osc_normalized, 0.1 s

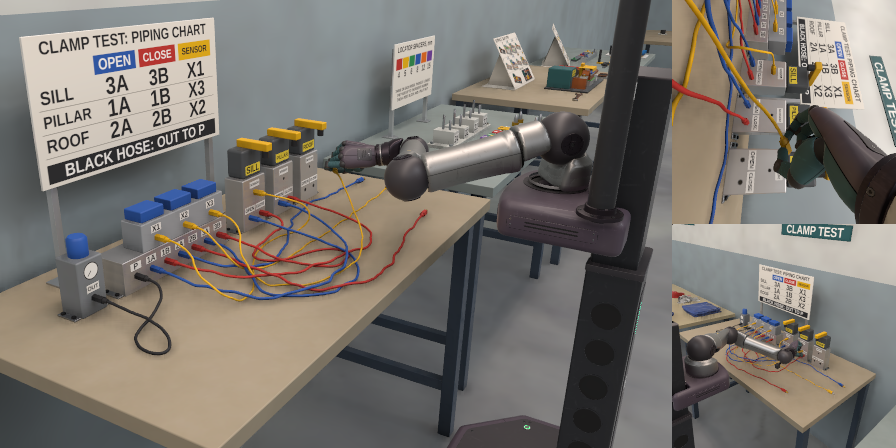R 673 -60 120, 86 -19 -46, 37 87 33, 3, tips 18 35 106, 18 59 108, 6 45 63, -10 43 56, -22 42 51. Base. Camera -214 1517 671, 45 -82 -37, -87 -49 2

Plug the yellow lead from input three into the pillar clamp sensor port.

[0.032, 0.073, -0.002, 0.039, 0.001, 0.096, 1.00, 0.002, 0.012, -0.012, 0.004, -0.013, -0.007, 0.000, 0.000, 0.000, 0.000, 0.000, 0.000, 0.000, 0.000, 0.000, 0.000, 0.000, 0.000]
